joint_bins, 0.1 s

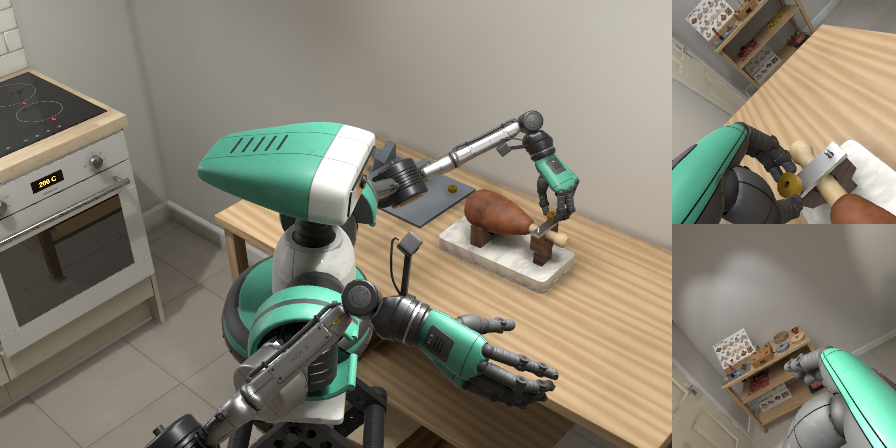R joints 89 123 -33 138 82 -66 119, 348 -399 534, 88 28 -38, 33 -94 8, 96, tips 15 -12 123, 21 106 124, 4 106 125, -13 107 122, -28 104 102. L joints 49 55 -11 61 82 -93 -62, 522 487 155, 0 0 -100, -63 77 0, 20, tips 16 -29 124, 24 -64 125, 6 -64 125, -9 -40 59, -21 -40 53. Torso joints 303. Base. Camera 213 -1267 1325, -9 82 -56, 100 7 -6

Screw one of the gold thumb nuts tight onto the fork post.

128 128 128 128 128 128 128 255 128 128 128 128 128 128 128 128 128 128 128 128 128 128 128 127 128 129 129 128 129 130 56 128 129 128 128 127 128 128 127 128 128 128 128 128 128 128 128 128 128 128
